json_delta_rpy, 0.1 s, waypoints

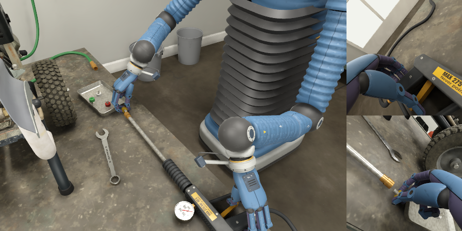R 706 -104 22, 0 0 -100, 100 3 0, 8, tips 25 47 143, 24 80 142, 6 60 142, -8 29 61. L 633 489 29, 0 0 -100, -14 -99 0, 77, tips 15 4 142, 23 -88 142, 6 -88 142, -10 -88 137. Camera 945 675 676, -38 -64 -67, -86 51 -1

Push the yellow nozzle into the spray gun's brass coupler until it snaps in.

{"right": {"position": {"x": 5.4, "y": 0.3, "z": 2.3}, "rotation": {"roll": 0.6, "pitch": 0.1, "yaw": 1.2}, "grip": 0.00, "thumb": {"thumb_x": 0.9, "thumb_y": 11.2, "thumb_z": -2.5}, "index": {"index_x": -0.8, "index_y": -10.6, "index_z": -1.6}, "middle": {"middle_x": 0.0, "middle_y": -0.1, "middle_z": 0.0}, "ring": {"ring_x": 0.0, "ring_y": 0.0, "ring_z": -0.1}}, "left": {"position": {"x": 0.3, "y": 0.2, "z": -0.6}, "rotation": {"roll": 0.0, "pitch": -0.1, "yaw": -0.5}, "grip": 0.65, "thumb": {"thumb_x": 0.1, "thumb_y": -0.3, "thumb_z": 0.1}, "index": {"index_x": 0.0, "index_y": -0.2, "index_z": 0.0}, "middle": {"middle_x": 0.0, "middle_y": -0.2, "middle_z": 0.0}, "ring": {"ring_x": 0.0, "ring_y": 0.4, "ring_z": 0.0}}}
